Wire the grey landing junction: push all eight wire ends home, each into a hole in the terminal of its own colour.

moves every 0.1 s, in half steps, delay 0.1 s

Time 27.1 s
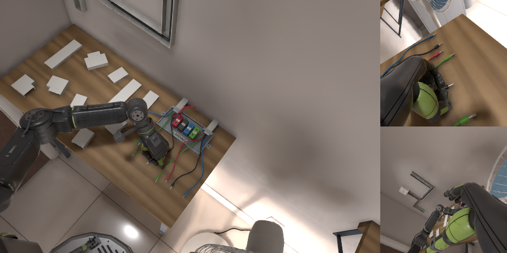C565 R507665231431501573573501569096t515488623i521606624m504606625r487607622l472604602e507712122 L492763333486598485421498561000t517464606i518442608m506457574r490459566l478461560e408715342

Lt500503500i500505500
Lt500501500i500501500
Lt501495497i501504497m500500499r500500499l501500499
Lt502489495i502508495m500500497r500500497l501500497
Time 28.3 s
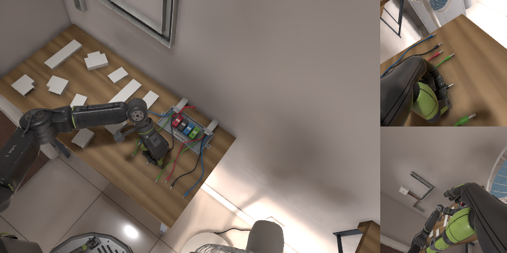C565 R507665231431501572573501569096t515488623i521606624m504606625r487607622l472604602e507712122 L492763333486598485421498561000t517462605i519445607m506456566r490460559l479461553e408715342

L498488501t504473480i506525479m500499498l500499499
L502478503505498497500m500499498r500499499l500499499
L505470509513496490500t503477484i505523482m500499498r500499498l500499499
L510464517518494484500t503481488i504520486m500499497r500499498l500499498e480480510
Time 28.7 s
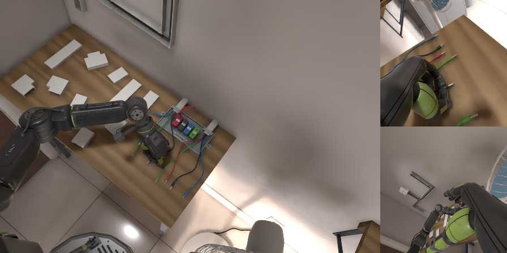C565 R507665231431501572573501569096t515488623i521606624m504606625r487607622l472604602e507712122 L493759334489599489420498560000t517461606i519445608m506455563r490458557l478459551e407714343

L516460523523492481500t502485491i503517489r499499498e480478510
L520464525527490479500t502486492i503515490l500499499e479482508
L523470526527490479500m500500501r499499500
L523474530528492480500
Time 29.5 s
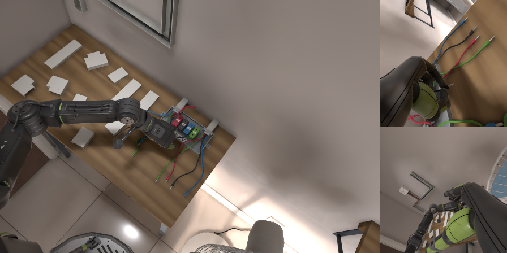C565 R507665231431501572573501569096t515488623i521606624m504606625r487607622l472604602e507712122 L505747349518594530413501549000t517462606i519445608m506455562r489457555l478458550e402709345

L529480536528490480500
L530482538529490482500
L530484538530492484500
L532488537530492484500
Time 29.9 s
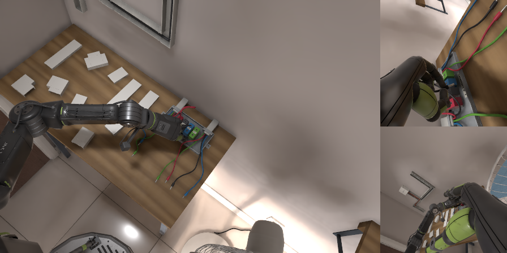C565 R507665231431501573573501569096t515488623i521606624m504606625r487607622l472604602e507712122 L512744357526584548410503544000t517462606i519445608m506455562r489457555l478458550e403709345

L529492536532490483500
L526494535532490483500t502485491i503516490l500500501
L527496533530492484500t503483489i504517488
L522498529530492484500t502484490i503516489
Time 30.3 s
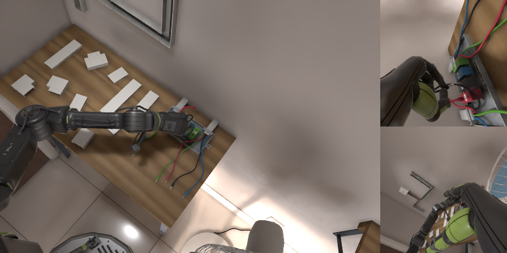C565 R507665231431501573573501569096t515488623i521606624m504606625r487607622l472604602e507712122 L519742365532567567408504539000t517462606i519445609m506455562r489457555l478458550e406713344

L519498523533492485500t502486491i503515490
L512504519533490485500t502485491i503516490
L508514514531490486500i503516489
L505516509526492489500t503482488i504519486
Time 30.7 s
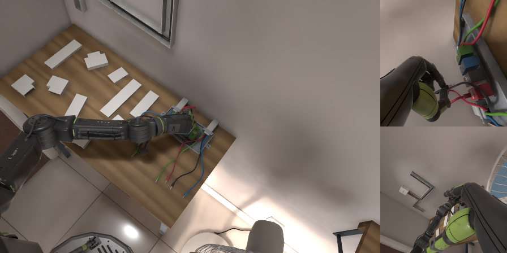C565 R507665231431501573573501569096t515488623i521606624m504606625r487607622l472604602e507712122 L523742371533546582406507534000t517462606i519445609m506455562r489457556l477458551e409720340

L500512504519496493500t503481488
L498506501511498495500t502485491i503516490l501500500
Li503515490
hold
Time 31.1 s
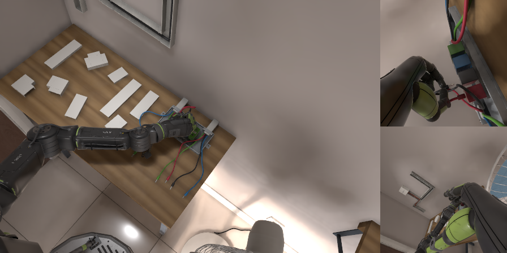C565 R507665231431501572573501569096t515488623i521606624m504606625r487607622l472604602e507712122 L524744372533534588406507532000t517462606i519446609m506455562r489457556l478458551e409728336

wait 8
L498500501
L496504500
L494506499
L496508498
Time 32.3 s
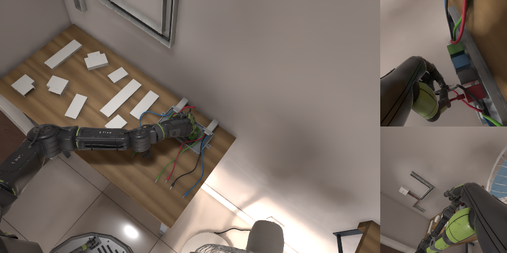C565 R507665231431501572573501569096t515488623i521606624m504606625r487607622l472604602e507712122 L524745372533534588406507532000t517462606i519446609m506455562r489457556l478458551e409728335

L497506499
L495504503
L493500504
L491498505
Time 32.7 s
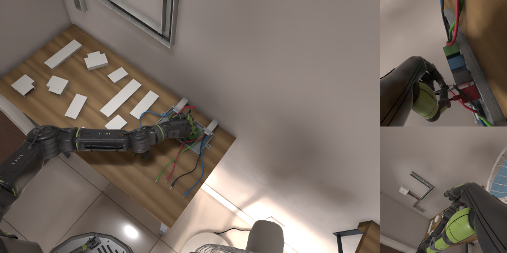C565 R507665231431501572573501569096t515488623i521606624m504606625r487607622l472604602e507712122 L523746372533534588406507532000t517462606i519446609m506455562r489457556l478458551e409729335

hold
L497498499
L502498496
L504498495
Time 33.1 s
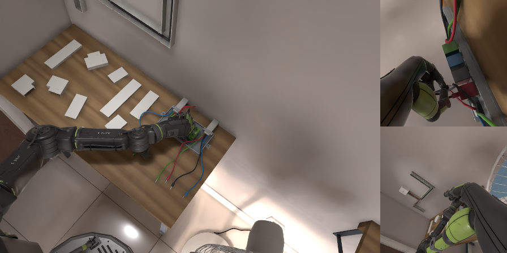C565 R507665231431501573573501569096t515488623i521606624m504606625r487607622l472604602e507712122 L523746372533534588406507532000t517462606i519446609m506455562r489457556l478458551e408729335

L502498496
L499500498
L497502499
L498504501
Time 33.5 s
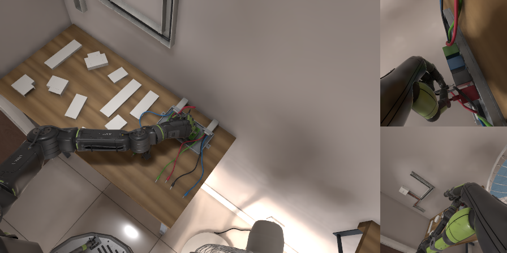C565 R507665231431501572573501569096t515488623i521606624m504606625r487607622l472604602e507712122 L524747371533534588406507532000t517462606i519446609m506455562r489457556l478458551e409730335

L498504501
L497506499
L497506499
L496508498i504516489
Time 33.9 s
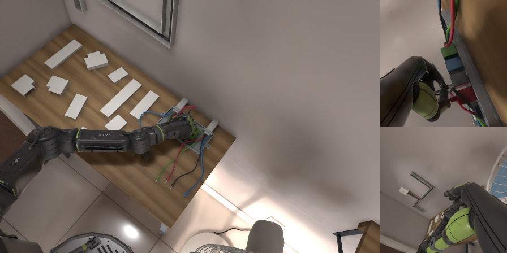C565 R507665231431501572573501569096t515488623i521606624m504606625r487607622l472604602e507712122 L524748371533534588406507532000t517462606i519445609m506455562r489457556l478458551e409730334

L495510496t503481488i504519486
L494510494t504479485i505521483
L494512494t505476483i506523481
L494514494t506474480i507525478
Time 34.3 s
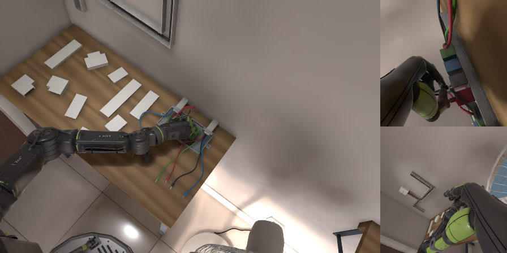C565 R507665231431501573573501569096t515488623i521606624m504606625r487607622l472604602e507712122 L524748371533534588406508532000t516461606i519445609m506455562r489457556l478458551e409731334

L496516493t506472477i507527475
L494520494t507472477
L495522496i507528475
hold
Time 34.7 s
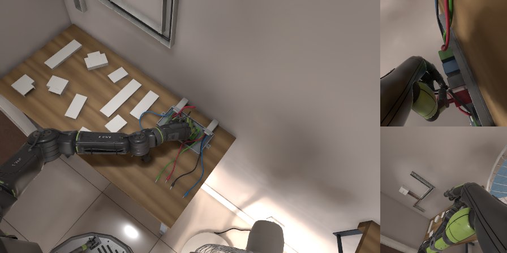C565 R507665231431501572573501569096t515488623i521606624m504606625r487607622l472604602e507712122 L523749370533533588406508532000t515460606i519445609m506455562r489457556l478458551e409732333

hold
L495518496
hold
hold
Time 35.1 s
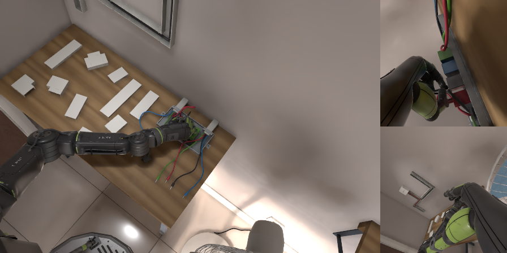C565 R507665231431501572573501569096t515488623i521606624m504606625r487607622l472604602e507712122 L523749370533533588406508532000t515460607i518445609m506455562r489457556l478458551e409732333

L496514498t508474478i507528476m500500501
L496510498t506483487i505518486m500501504r500500503l500501501
L496506498t504499497i501502496m500502508r501503505l501502504
L497502499498500504500t503508501i500494499m500501510r501501506l501503508
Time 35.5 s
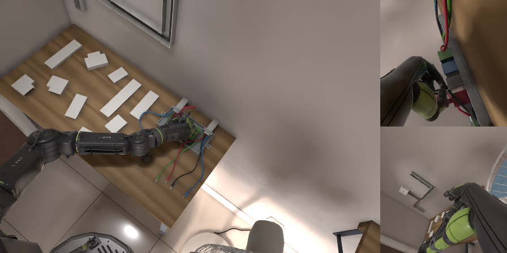C565 R507665231431501573573501569096t515488623i521606624m504606625r487607622l472604602e507712122 L523749370533534588406508532000t515460607i519445609m506455564r489457556l478458551e409732333

L497498499493500504500t502508501i499493499r500501504
L499492503486500504500t501508501i499493500m500500504
L499486503478502506500t500503500i499497500r500500502l500500502
L499484503471504511500t500500499i500500501r500500502e506448529
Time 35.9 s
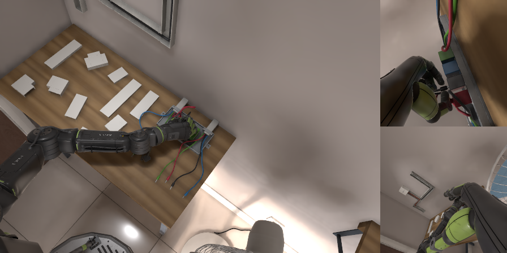C565 R507665231431501573573501569096t515488623i521606624m504606625r487607622l472604602e507712122 L523750370532540586405507532006t518468607i518438607m506456573r490459562l479461558e409729335

L499486503470504512500r500500502e508444528
L499486503469502510500t500499500i500501500r500500502
L500488500467502511500
L499490503467502511500r500501501
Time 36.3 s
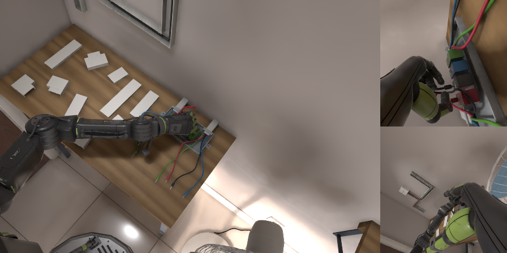C565 R507665231431501573573501569096t515488623i521606624m504606625r487607622l472604602e507712122 L523748371530560575406507532006t518468606i518438608m506457574r490459565l478461560e411719340

L499492503467504511500
L500494500467504511500t500496500i501505500
L500496500469502510500t500496500
L500498500469502510500t500496500i501505500
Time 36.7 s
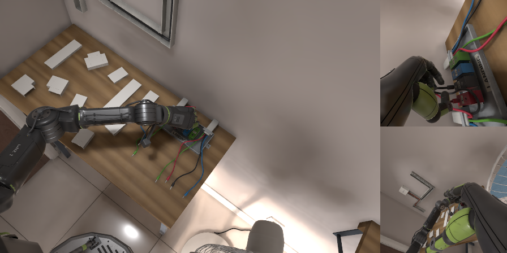C565 R507665231431501573573501569096t515488623i521606624m504606625r487607622l472604602e507712122 L523747371525578557406506532004t518467607i518439608m506457574r490460566l478461560e415711342

L500498500467504511500i500505500
L501496502469504510500i500505500
L500496500472502508500t500499500i501505500
L498500501476502507500t500497500i501505499
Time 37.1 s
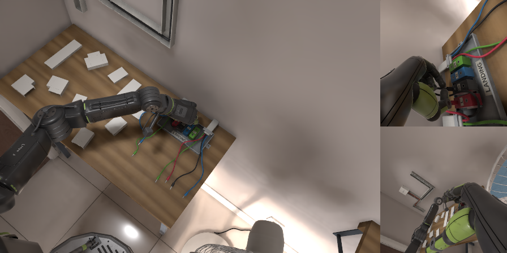C565 R507665231431501573573501569096t515488623i521606624m504606625r487607622l472604602e507713122 L524747371519591536406506533000t518463607i519445608m506457574r490460566l478461560e421708342

L498504501t500495499i501506498
L497508499497500502500
L497516499t501495497i501506497
L497526502t502483489i503515488m500500498r500500498l501500498
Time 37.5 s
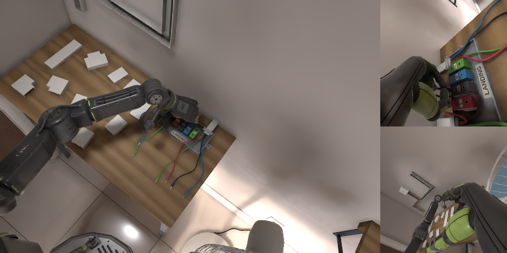C565 R507665231431501572573501569096t515488623i521606624m504606625r487607622l472604602e507713122 L524748370516595526406506533000t517462607i519448609m506457574r490460566l478461560e425707340

L495536503t504474480i505523479m500500497r500500497
L494546506t505472477i506525476m500500497r500500497l501500497
L493554507t505472479i506525478m500500497r500500497
L494558509m500500497r500500497l501500497
